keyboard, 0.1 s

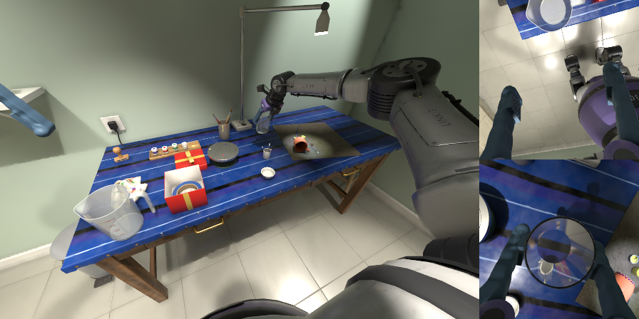R 112 333 704, -21 86 46, 90 -1 43, 70. L -346 114 192, 0 100 0, 92 0 39, 100. Camera 522, 0 64 77, 100 0 0

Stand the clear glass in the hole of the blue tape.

R> a16 s16 q2 x15
